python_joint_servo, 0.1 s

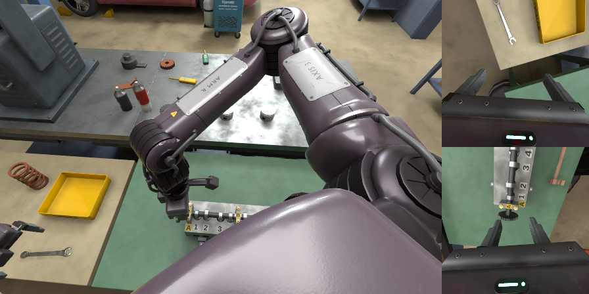R joints 95 27 -111 122 -71 -7 121, 338 -75 229, 1 0 -100, -88 47 0, 51. L joints 12 -4 27 99 -27 -100 30, 505 340 186, 17 -1 -98, 49 -87 9, 110. Torso joints 835. Base. Head -36 54. Camera 115 -42 792, 47 -35 -81, -59 -81 0
right.servo_j([1.656, 0.476, -1.946, 2.130, -1.241, -0.120, 2.116])
right.gripper.move(0.051)
left.servo_j([0.205, -0.076, 0.466, 1.729, -0.471, -1.739, 0.519])
left.gripper.move(0.110)
torso.move(0.835)
base.move(0.000, 0.000, 0.000)
head.move(-0.628, 0.942)

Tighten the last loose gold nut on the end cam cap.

right.servo_j([1.720, 0.476, -1.945, 2.159, -1.241, -0.060, 2.143])
right.gripper.move(0.070)
left.servo_j([0.205, -0.075, 0.465, 1.725, -0.471, -1.737, 0.521])
